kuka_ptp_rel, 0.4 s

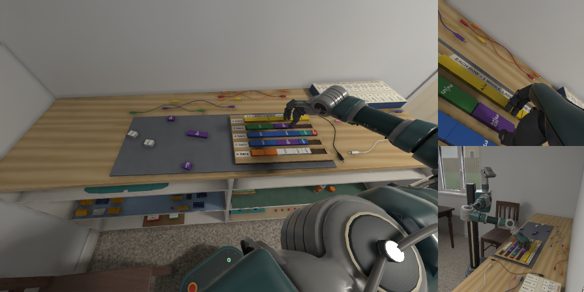R joints 99 109 -111 104 -118 43 -144, 390 -577 54, 6 0 -100, 87 -48 6, 31, tips 16 24 124, 24 69 125, 6 69 125, -10 40 65, -21 39 59. Torso joints 609. Base. Head -32 52. Camera 114 -46 543, 52 -32 -79, -53 -85 0

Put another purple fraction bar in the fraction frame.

PTP_REL {A1 -0.01, A2 -0.71, A3 0.53, A4 2.05, A5 -2.17, A6 1.88, A7 3.72}
GRIP(33.1)
SET_index({index_x 0.0, index_y 1.2, index_z 0.0})
SET_middle({middle_x 0.0, middle_y 2.7, middle_z 0.0})
SET_ring({ring_x 0.0, ring_y -0.2, ring_z 1.1})
SET_little({little_x -0.1, little_y -0.6, little_z 1.5})
